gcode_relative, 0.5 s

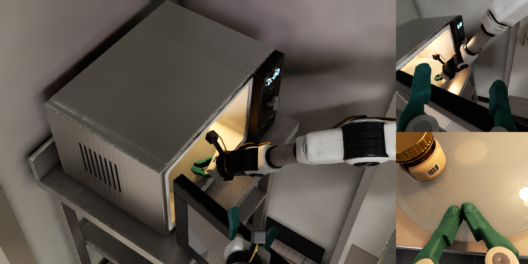R 663 22 14, 79 16 -59, 21 -98 2, 0. L 386 232 287, 39 -90 -18, -86 -29 -42, 72. Camera 145 758 1253, 37 -52 -77, -82 -58 0

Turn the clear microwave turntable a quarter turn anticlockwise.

T1 G91 G1 X24.1 Y-72.4 Z0.5 A0.2 B0.0 C-8.9 S0.0
T2 G91 G1 X-0.7 Y-0.5 Z0.3
